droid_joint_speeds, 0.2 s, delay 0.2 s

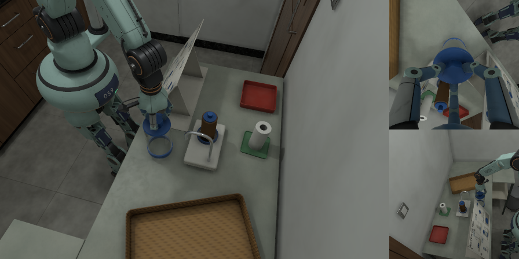R joints 17 21 111 1 44 -134, 425 -138 206, -2 -1 -100, -43 90 0, 36, tips 0 -27 145, 22 13 145, -23 13 145. Torso joints 316. Base. Camera 712 -509 828, -21 52 -83, 91 41 3

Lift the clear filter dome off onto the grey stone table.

[-0.01, 0.04, 0.01, 0.00, -0.05, 0.01, 0.84, 0.000, -0.089, 0.051, 0.104, 0.054, 0.078, -0.107, 0.068, 0.080, 0.000, 0.000, 0.000, 0.00]
